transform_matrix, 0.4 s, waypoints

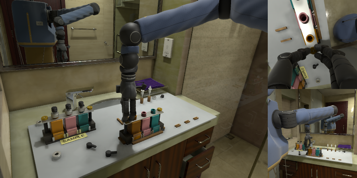R 704 -218 940, 0 0 -100, -89 46 0, 10, tips 0 -17 175, 15 14 177, -15 17 176. Base. Camera 192 242 1348, 67 -65 -37, -68 -73 6
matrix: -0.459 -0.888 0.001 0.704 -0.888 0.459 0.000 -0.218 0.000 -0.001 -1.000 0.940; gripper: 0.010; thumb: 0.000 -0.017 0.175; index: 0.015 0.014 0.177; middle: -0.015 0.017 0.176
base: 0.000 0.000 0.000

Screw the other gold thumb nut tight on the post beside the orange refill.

matrix: -0.612 -0.791 0.001 0.704 -0.791 0.612 0.000 -0.218 -0.001 0.000 -1.000 0.941; gripper: 0.000; thumb: 0.000 0.009 0.162; index: 0.015 -0.007 0.167; middle: -0.015 -0.002 0.168
